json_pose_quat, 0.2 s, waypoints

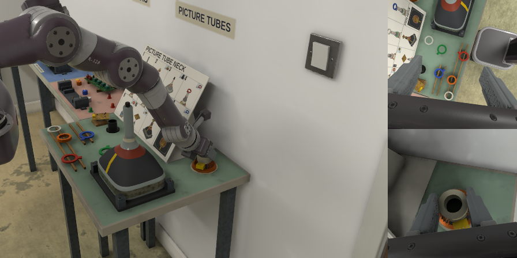R 673 -47 54, 67 29 -68, 39 -92 0, 45. L 341 248 377, 18 -39 -90, -98 -11 -16, 94. Base. Camera 33 -895 690, 51 73 -46, 83 -56 3
{"right": {"position": [0.673, -0.047, 0.054], "rotation": [0.081, -0.898, -0.182, -0.392], "gripper": 0.045}, "left": {"position": [0.341, 0.248, 0.377], "rotation": [0.084, 0.714, -0.664, 0.207], "gripper": 0.094}, "base": [0.000, 0.000, 0.000]}

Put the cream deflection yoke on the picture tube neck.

{"right": {"position": [0.668, -0.047, 0.081], "rotation": [0.078, -0.911, -0.159, -0.373], "gripper": 0.035}, "left": {"rotation": [0.083, 0.714, -0.664, 0.207]}}
